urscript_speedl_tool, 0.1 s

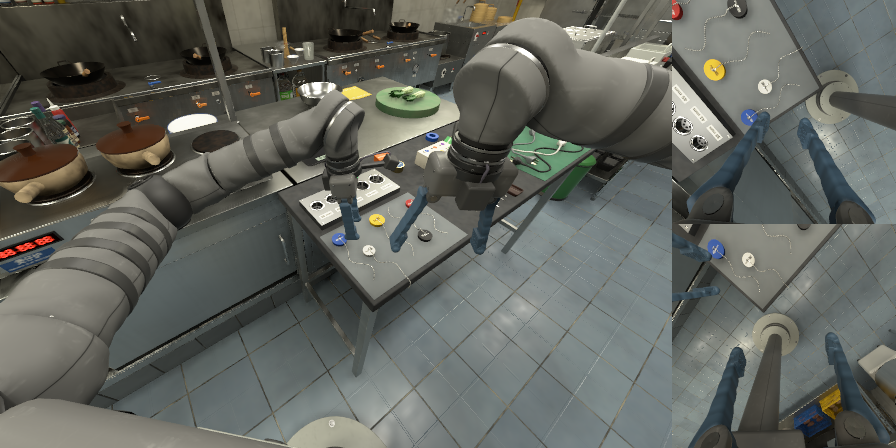R 171 332 277, 0 100 0, 100 0 -3, 124. L 40 437 421, 16 99 -4, -14 -1 -99, 45. Camera 605, 0 72 70, 100 0 0

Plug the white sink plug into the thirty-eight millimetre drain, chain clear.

speedl(in_tool([0.000, 0.000, 0.000, 0.00, 0.00, 0.00]), a=5) # right
rq_move(0) # right
speedl(in_tool([0.087, -0.066, 0.198, 0.24, 0.11, -0.96]), a=5) # left
rq_move(163) # left
